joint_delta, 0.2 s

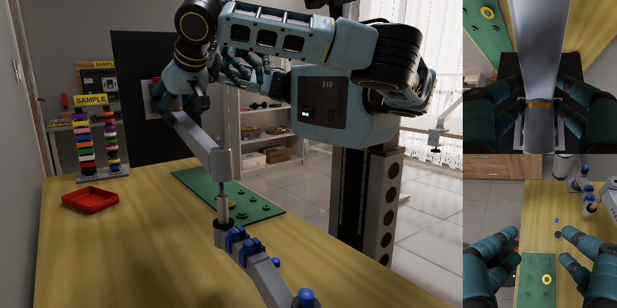R joints 107 34 -68 104 123 -76 76, 380 34 1158, -3 65 -76, 100 4 0, 48, tips 19 -32 131, 19 32 131, -19 32 131, -19 -32 131. L joints 108 27 -92 62 -47 79 37, 575 41 1089, 0 -65 -76, 100 0 0, 25, tips 19 20 129, 19 -21 130, -19 -22 130, -19 21 130. Torso joints 616. Base. Camera 794 665 1180, -47 -84 -27, -87 49 -4

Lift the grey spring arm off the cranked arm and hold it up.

R500502500505499502503501t500500499i500500500m500500500r500500500 L529509497486510514517485t499472486i500542473m500543472r500457472 T501 B500500500
